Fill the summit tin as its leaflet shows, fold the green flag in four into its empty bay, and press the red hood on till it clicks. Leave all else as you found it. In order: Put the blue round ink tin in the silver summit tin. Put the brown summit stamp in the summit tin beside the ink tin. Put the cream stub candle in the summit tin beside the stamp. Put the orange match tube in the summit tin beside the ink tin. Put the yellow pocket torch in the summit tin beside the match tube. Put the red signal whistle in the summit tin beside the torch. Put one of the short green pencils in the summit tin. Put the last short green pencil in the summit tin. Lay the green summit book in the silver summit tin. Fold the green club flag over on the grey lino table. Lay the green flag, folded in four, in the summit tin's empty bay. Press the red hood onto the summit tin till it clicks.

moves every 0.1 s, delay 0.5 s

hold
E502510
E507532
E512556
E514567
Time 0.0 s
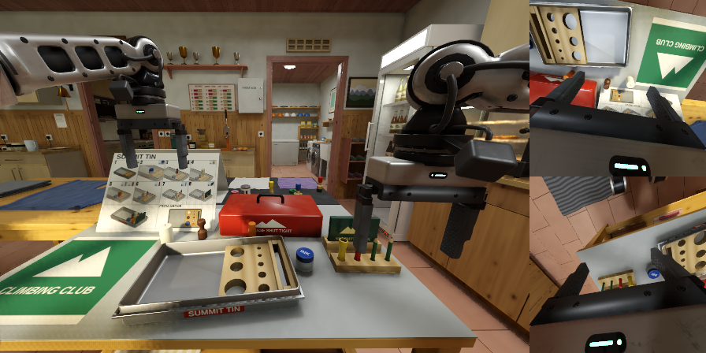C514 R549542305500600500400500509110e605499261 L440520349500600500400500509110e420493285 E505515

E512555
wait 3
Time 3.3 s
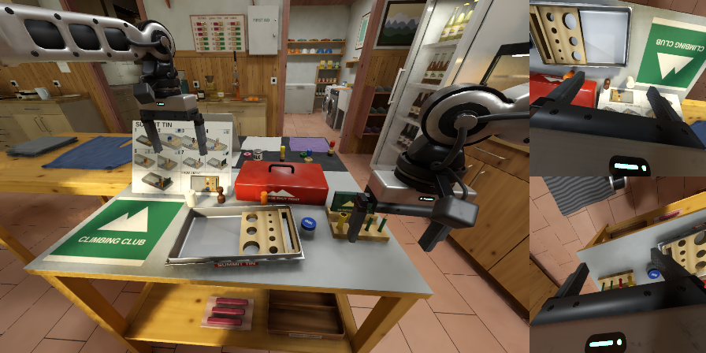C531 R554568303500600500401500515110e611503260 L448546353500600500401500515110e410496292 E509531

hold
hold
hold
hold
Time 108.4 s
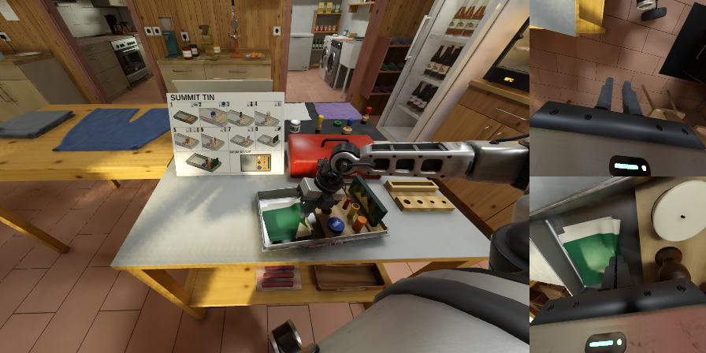C543 R529614329471595496595530513002e608542301 L394575259500600500503500400018e377527189 E476543

hold
R501499500
R503491500
R505480501
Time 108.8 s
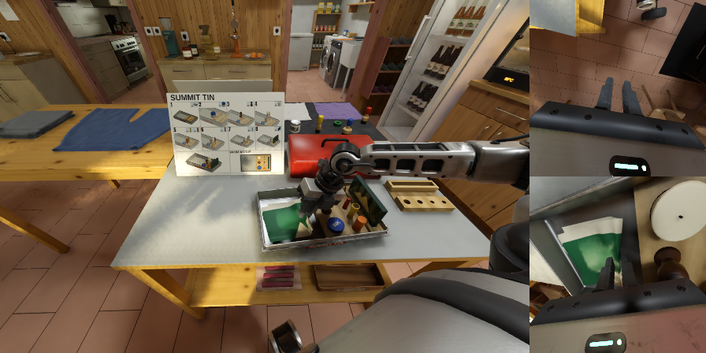C543 R530614329471596496595529513016e608542301 L394575259500600500503500400018e377527189 E476543

R505471501
R504465501
R502462500
R501461500
R500468499
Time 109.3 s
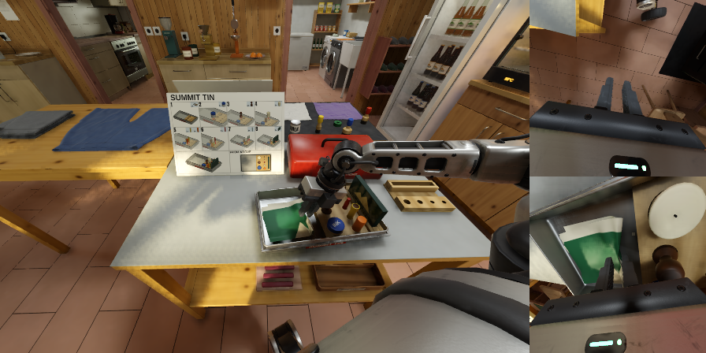C543 R530611329471596496595530513016e609541300 L394575259500600500503500400018e377527189 E476543

R500477500
R500488500
hold
R500500500
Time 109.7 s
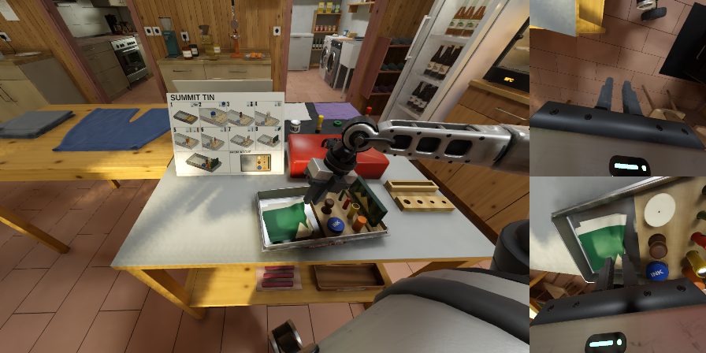C543 R532596330471596496595530513016e611537298 L394575259500600500503500400018e377527189 E476543

hold
B500500501
B500500511
B500500528
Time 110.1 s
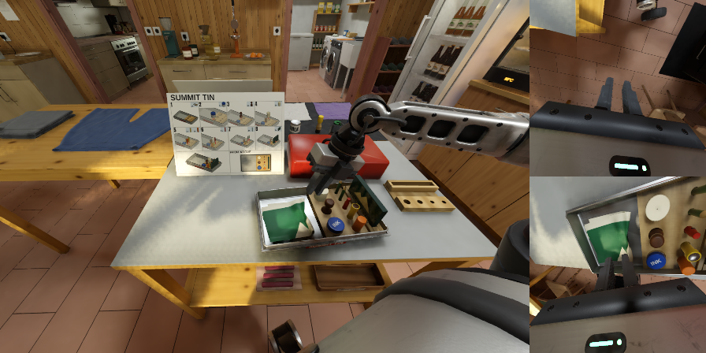C543 R532588329471595496595530513016e611535297 L394575259500600500503500400018e377527189 E476543

R499500500 L499500499 B500500545
B500500554
R499500500 B500500553
B500500541
B500500523
hold
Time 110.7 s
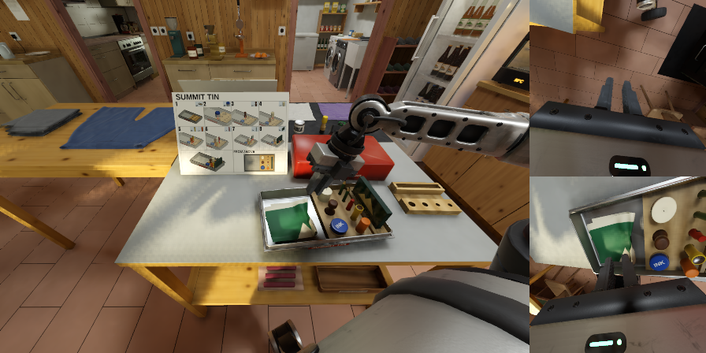C543 R532588329470595496595530513016e611535297 L394575259500600500503500400018e377527189 E476543

R502500500 L501500501
hold
R500500500
hold
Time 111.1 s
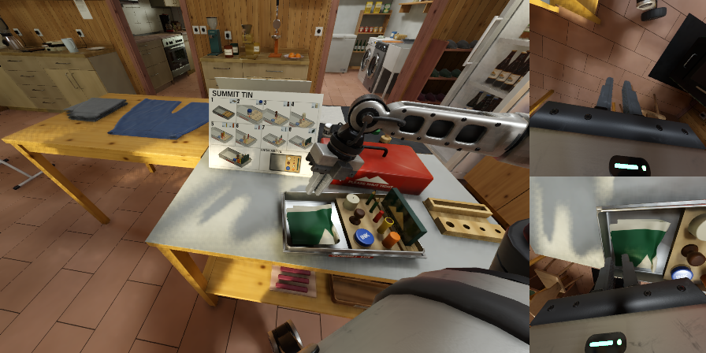C543 R531588329471596496595530513016e611535298 L394575259500600500503500400018e377528189 E476543

hold
R501500501500501500524
R506499505499505499500
R512498510499509499500
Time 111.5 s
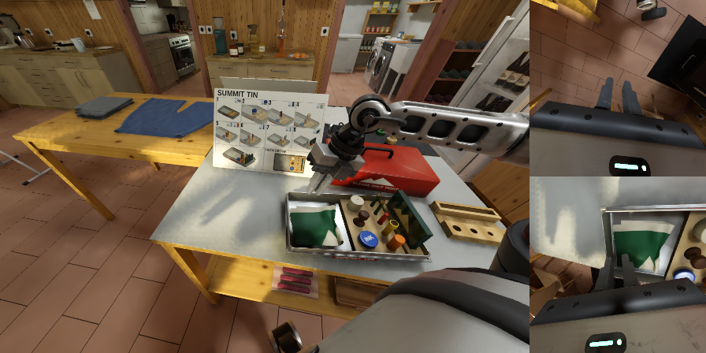C543 R532588329471596496595530513016e611535297 L394575259500600500503500400018e377527189 E476543

R518497514498514499500
R522496517498517498500
R524496519497519497500
R524496520497519497500
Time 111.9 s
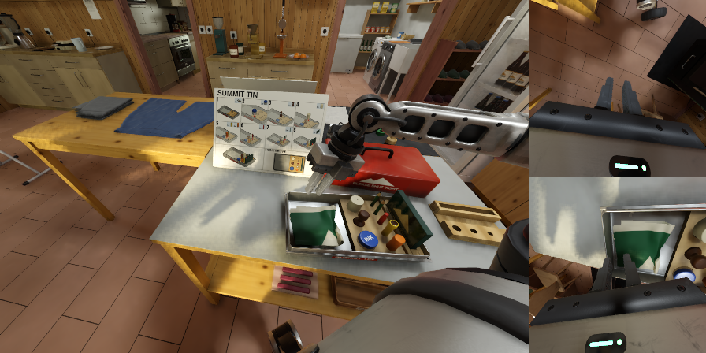C543 R532588330471595496595530513036e611535297 L394575259500600500503500400018e377527189 E476543

R525496520497519498500
R525496520498519498500
R525496520498520497500
R525496520498520497500
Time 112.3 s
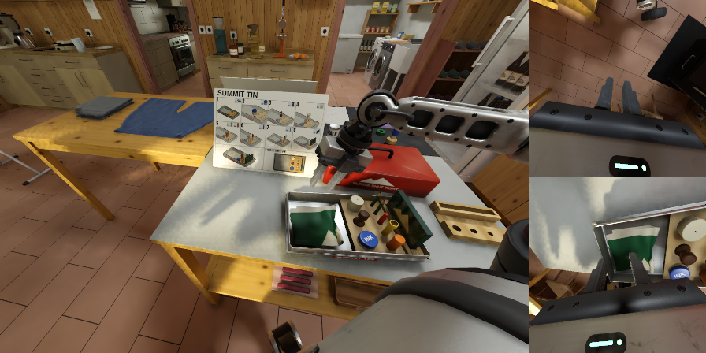C543 R539587335472596499596528494040e613534294 L394575259500600500503500400018e377527189 E476543

R524496520498519498500
R525496519497519498500
R525496519497519497500
R525496519497519497500
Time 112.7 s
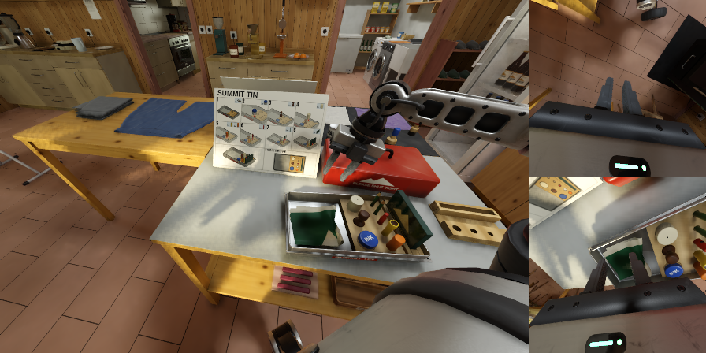C543 R549585344476597502591524466040e615532292 L394575259500600500503500400018e377527189 E476543

R524496520498519497500
R524496520498519497500
R525496519498519497500
R525496519498520498500
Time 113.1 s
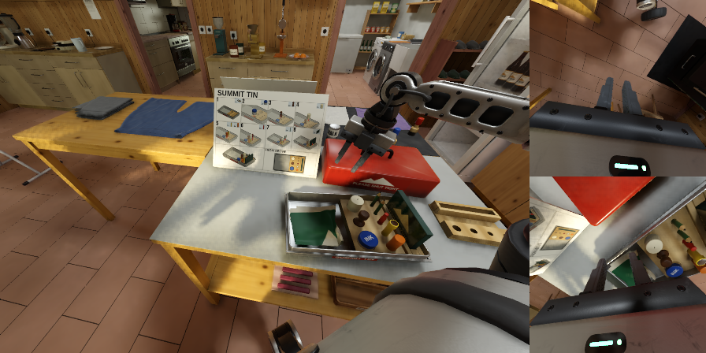C543 R560583352480598505578519440040e615532292 L394575259500600500503500400018e377527189 E476543

R525496519497520498500
R525496519497519497500
R524496519498519497500
R525496519498519497500
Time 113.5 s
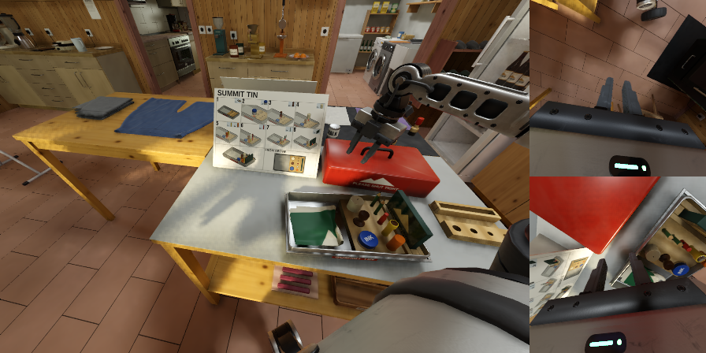C543 R571581360486599506558513420040e613533294 L394575259500600500503500400018e377527189 E476543

R526496519497519497500
R525496519497519497500
R522496517498519497500e487497516
R520497515498519497500
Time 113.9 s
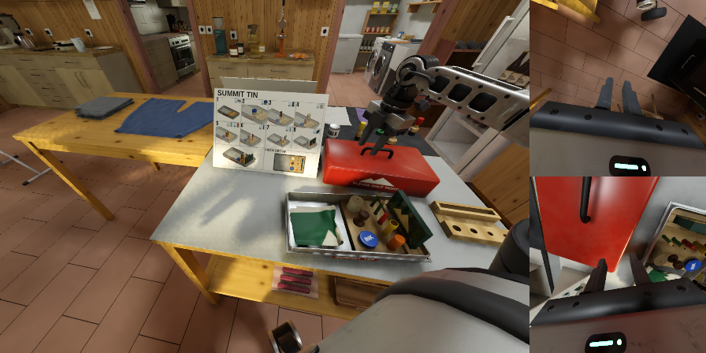C543 R582580368491599505533508406040e611534298 L394575259500600500503500400018e377527189 E476543

R518501513499516498500
R515507511499512498500
R511515508499507499500
R507520506
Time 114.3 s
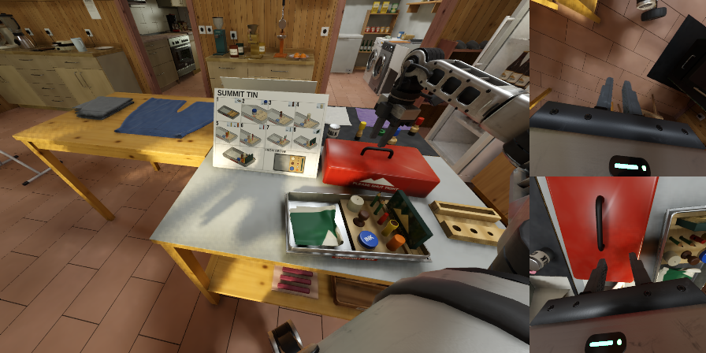C543 R592578377496600502505503400040e605536305 L394575259500600500503500400018e377527189 E476543

R503515503
hold
hold
hold
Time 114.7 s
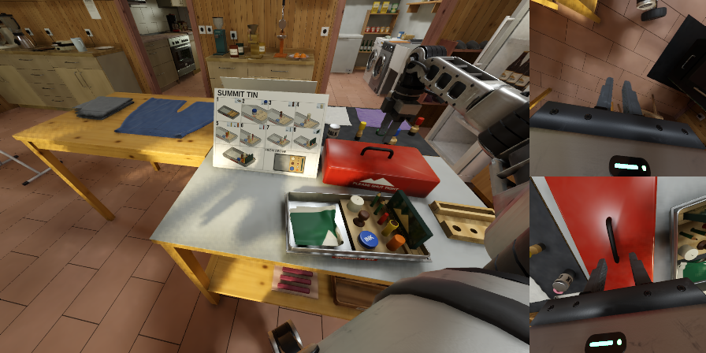C543 R600579382499600500482500402040e600535311 L394575259500600500503500400018e377527189 E476543

hold
R500509499
R500518498
R500523498
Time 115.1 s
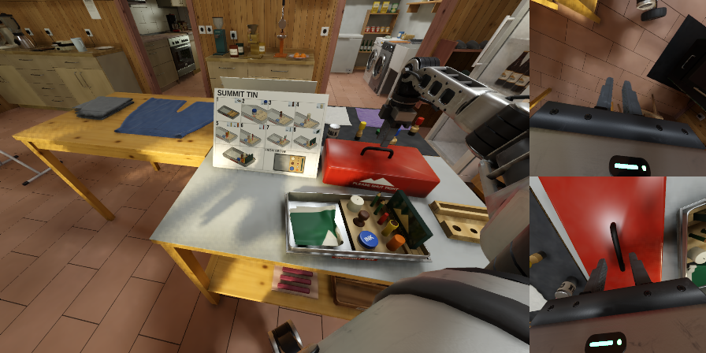C543 R602584384499600500479500402040e598536312 L394575259500600500503500400018e377527189 E476543

R500523499
R500521500
R500518500
R500511500
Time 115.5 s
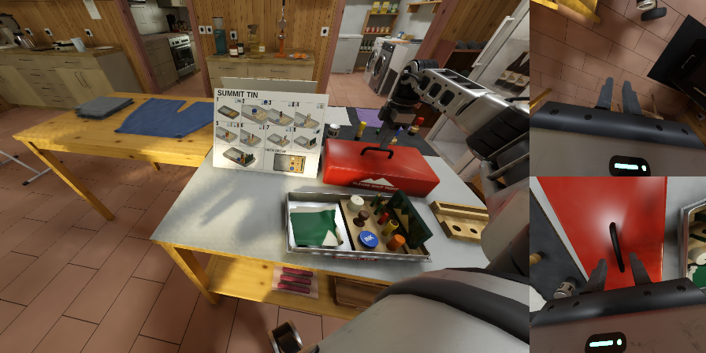C543 R602587383500600500480500402040e599537312 L394575259500600500503500400018e377527189 E476543

R500504500
hold
hold
R500500500500500500460
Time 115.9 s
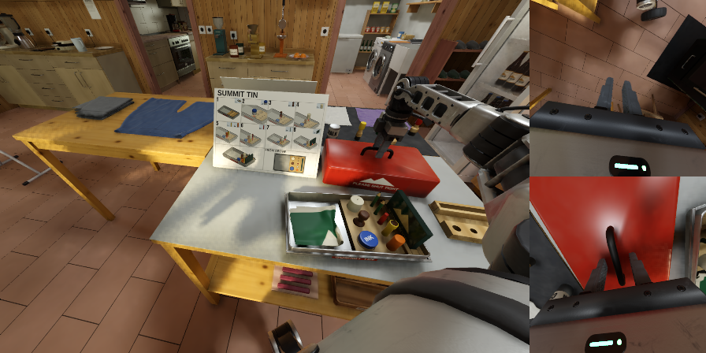C543 R602596383500600500480500402040e599540311 L394575259500600500503500400018e377527189 E476543

hold
hold
hold
hold
hold
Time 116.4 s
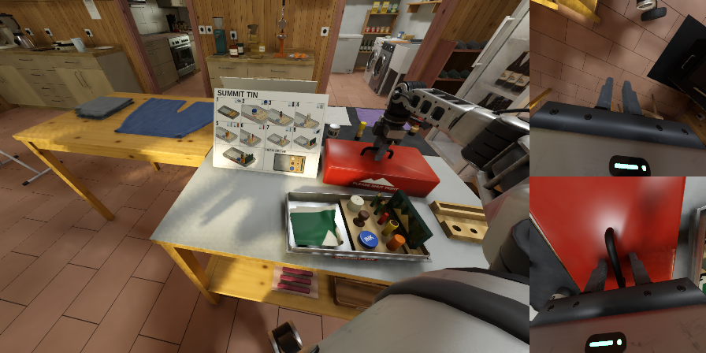C543 R602598383500600500479500402040e599541311 L394575259500600500503500400018e377527189 E476543

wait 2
R500487500
R500473500
R500461500
R500456499
R500454496
R499457490
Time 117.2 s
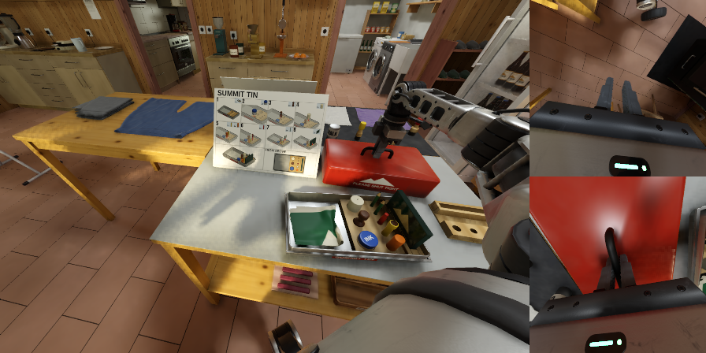C543 R602598383500600500479500402011e599541311 L394575259500600500503500400018e377527189 E476543

R497467475500498500500
R494479460500497500500
R489490450500497500500
R482497448500497500500
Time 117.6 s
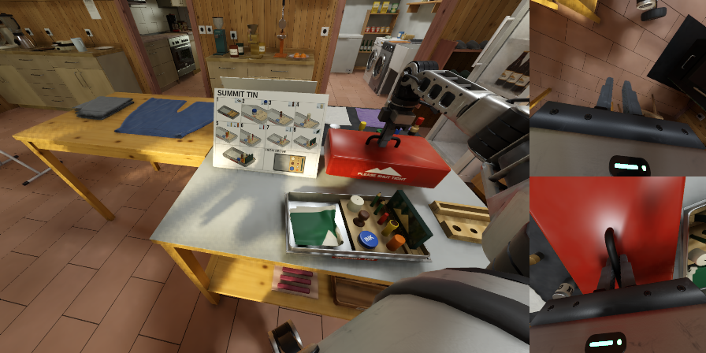C543 R602584383500600500480500402011e599536311 L394575259500600500503500400018e377527189 E476543

R473500452499497500500
R466500456499497501500
R461500459499497501500
R460500460499497501500
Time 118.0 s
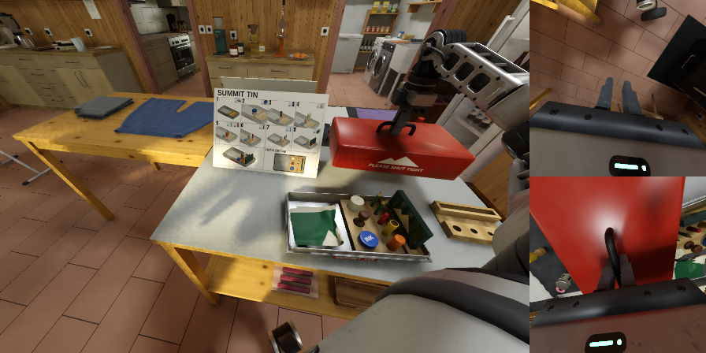C543 R601570373500600500482500402011e607533303 L394575259500600500503500400018e377527189 E476543

R460499460499496501500
R460499460
R460500461500497501500
R461501462500497501500
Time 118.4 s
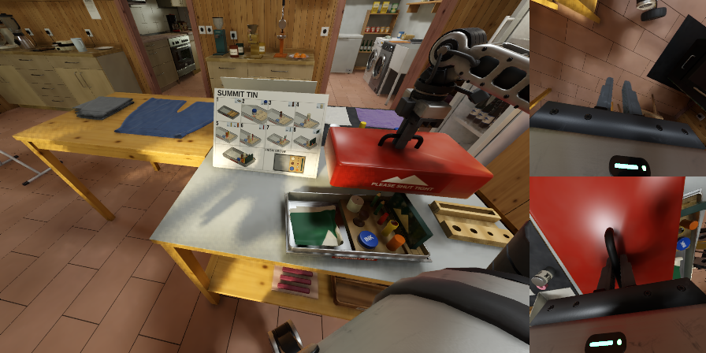C543 R590569353501600501486501401011e617530288 L394575259500600500503500400018e377527189 E476543

R467505468499497500500
R475511476
R485521487499499501500e500504503
R494529495
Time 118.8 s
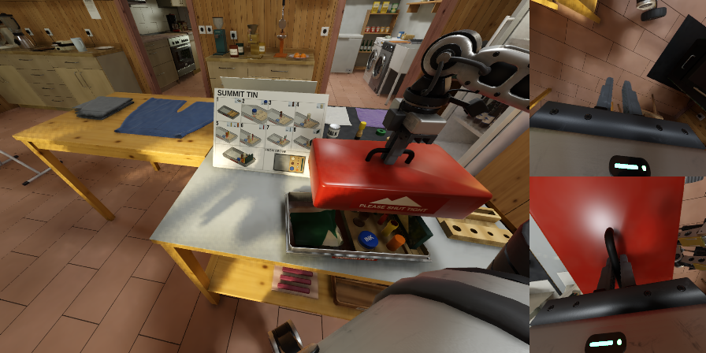C543 R574568336500600501490501401011e619528282 L394575259500600500503500400018e377527189 E476543

R499529500
R500525500
R500514500
hold
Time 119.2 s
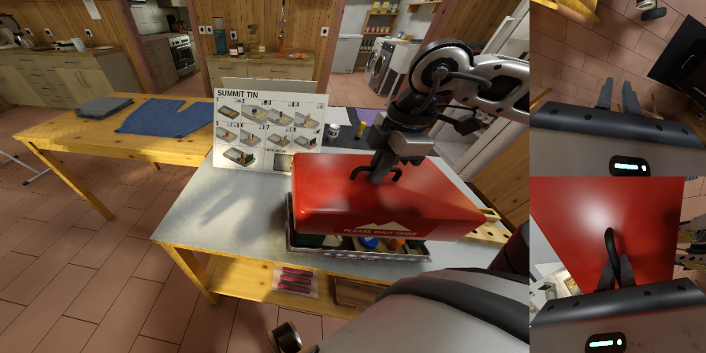C543 R560571323501600501493501400011e619528283 L394575259500600500503500400018e377527189 E476543

hold
hold
hold
R499504500
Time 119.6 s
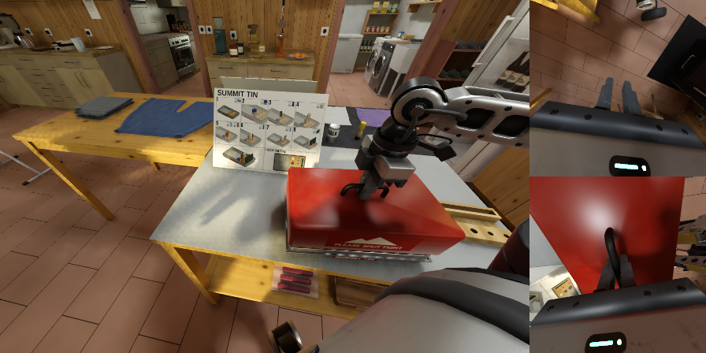C543 R559583322500600500494500400011e619528282 L394574259500600500503500400018e377527189 E476543

R499509499
R499513499
R500512500
R500507500
hold
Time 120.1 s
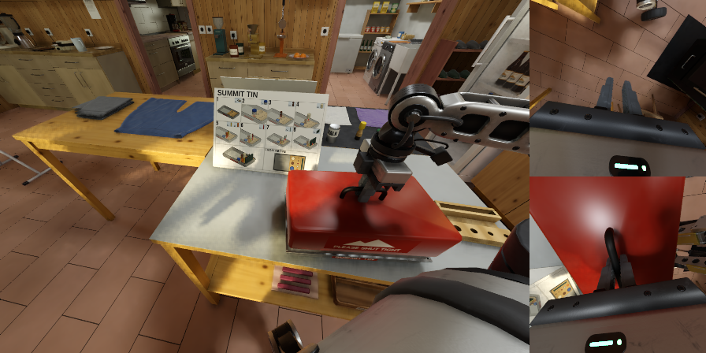C543 R559584322500600500494500400011e619528282 L394574259500600500503500400018e377527189 E476543

hold
hold
R500505500
R500509500
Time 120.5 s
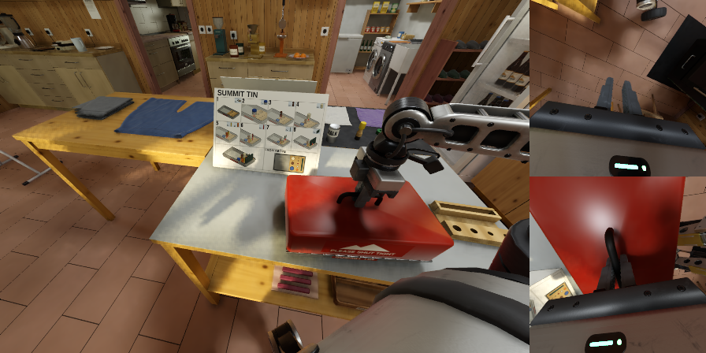C543 R559589322500600500494500400011e619529282 L394574259500600500503500400018e377527189 E476543

R500512500
R501514499
R501513499
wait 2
R501505499
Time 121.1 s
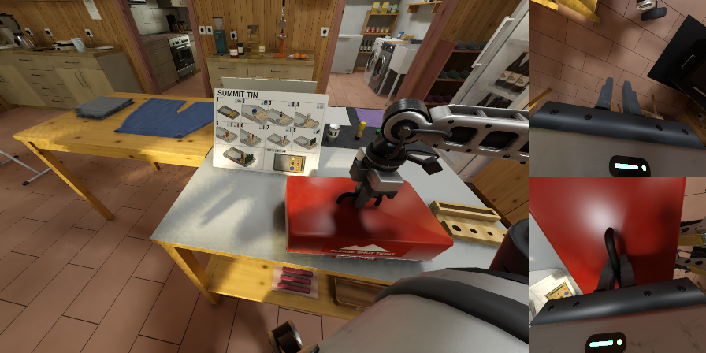C543 R559590322500600501494501400011e619529283 L394575259500600500503500400018e377527190 E476543

R501499499
R501497499
hold
hold
hold
